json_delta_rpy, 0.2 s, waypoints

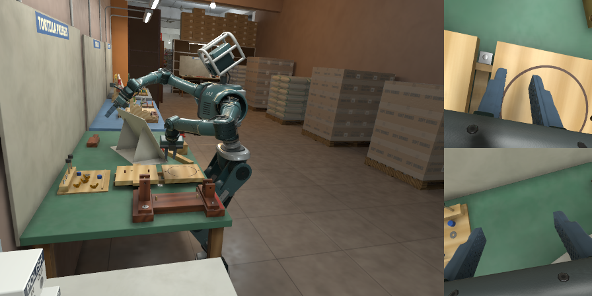R 643 -95 1067, 65 -2 -76, -4 -100 0, 82. L 338 183 908, 0 -40 -92, -100 3 -1, 28. Base. Camera 524 1565 1387, -30 -91 -29, -95 29 8

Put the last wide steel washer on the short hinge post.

{"right": {"position": {"x": -0.6, "y": 0.8, "z": 0.5}, "rotation": {"roll": 0.3, "pitch": 0.0, "yaw": -0.2}}, "left": {"position": {"x": -0.6, "y": 0.9, "z": 0.1}, "rotation": {"roll": -0.1, "pitch": 0.4, "yaw": 0.0}}, "base": {"forward": 9.5, "left": -19.3, "turn_left": 0.0}}
